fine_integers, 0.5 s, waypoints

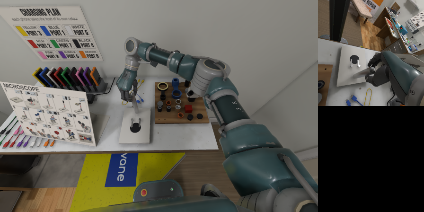R 521 82 179, 0 0 -100, -81 58 0, 27, tips 15 26 124, 23 68 125, 6 67 125, -10 40 66, -21 39 60. Base. Head -6 55. Camera 120 -14 640, 58 -6 -81, -10 -99 0
52089,8195,17855,-14395,27904,-47,2665,1493,2568,12414,2337,6805,12502,626,6662,12547,-985,4019,6602,-2143,3908,5965,0,0,0,-1032,9529

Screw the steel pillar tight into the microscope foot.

52303,8215,17841,-6228,30796,-18,1721,1549,3064,12336,2339,6104,12505,627,6057,12548,-1063,4025,6611,-2133,3912,5915,16,17,0,-1026,9528
